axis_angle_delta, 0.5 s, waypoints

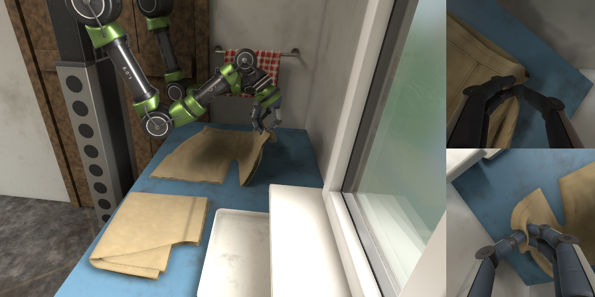R 580 -148 215, 10 0 -99, -93 34 -10, 0, tips 0 0 143, 12 17 145, -12 15 146. L 560 238 93, 0 29 -96, 86 49 15, 0, tips 0 -3 141, 12 -16 144, -12 -14 146. Base. Camera 546 -990 597, -12 87 -48, 99 15 2

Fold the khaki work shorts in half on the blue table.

right position: -0.3 0.0 0.2; rotation: 0.01 0.10 1.00 0.7; thumb: 0.0 2.4 -1.8; index: 0.0 -2.1 -0.9; middle: 0.0 -2.6 -1.2
left position: -0.1 0.0 0.0; rotation: 0.90 0.25 -0.34 0.1; thumb: 0.0 -2.1 -1.5; index: 0.0 1.9 -0.8; middle: 0.0 2.5 -1.2
base: 0.0 0.0 0.0
